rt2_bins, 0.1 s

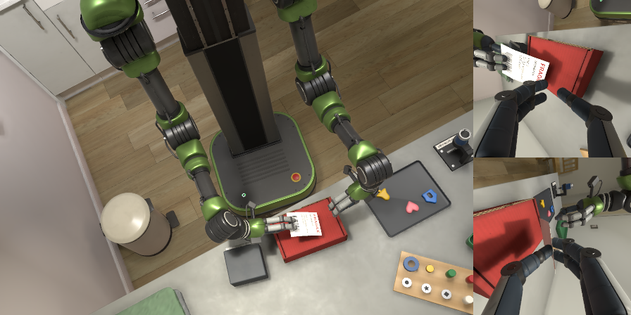R 551 22 990, 12 94 -33, 6 32 94, 0, tips 0 -6 145, 12 6 147, -12 7 147. L 548 175 974, 12 -69 -71, -13 70 -70, 14, tips 0 16 145, 12 -15 147, -12 -15 146. Base. Camera 905 1 2394, -41 -5 -91, 28 94 -17

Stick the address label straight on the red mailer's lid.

0 129 132 128 130 127 136 255 128 128 128 128 128 128 128 128 128 128 128 128 128 128 128 226 128 128 128 128 128 128 128 128 128 128 128 128
